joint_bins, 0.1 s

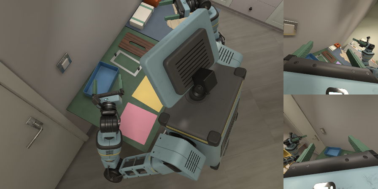R joints 25 50 45 128 -77 66 -3, 408 -379 442, 77 64 -7, 62 -76 -20, 110. L joints 61 30 -13 134 -113 62 22, 462 96 430, 54 -84 -7, -80 -54 26, 110. Torso joints 453. Base. Camera 158 395 1302, 15 -33 -93, -88 -47 3

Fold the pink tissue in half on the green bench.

127 127 126 129 128 128 126 255 126 129 129 129 130 127 125 255 128 128 128 128
